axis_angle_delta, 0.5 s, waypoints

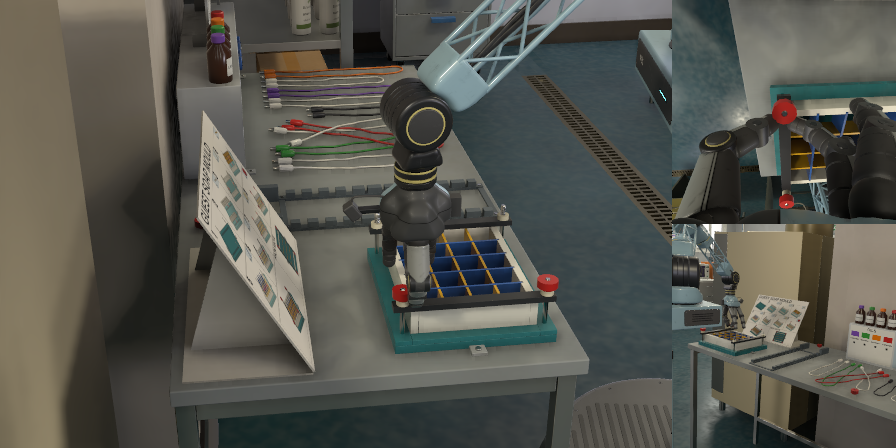R 584 517 982, -1 -6 -100, 13 -99 5, 9, tips 0 -19 173, 30 94 177, 0 14 175, -30 94 176. Base. Camera 570 1829 1736, 9 -89 -44, -100 -9 -2

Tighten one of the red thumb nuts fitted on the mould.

position: 1.0 0.2 0.2; rotation: 0.47 -0.86 0.18 0.7; gripper: 0.0; thumb: 0.0 0.1 0.0; index: 0.0 0.0 0.0; middle: 0.0 -0.1 -0.1; ring: 0.0 0.0 0.0
base: 0.0 0.0 0.0
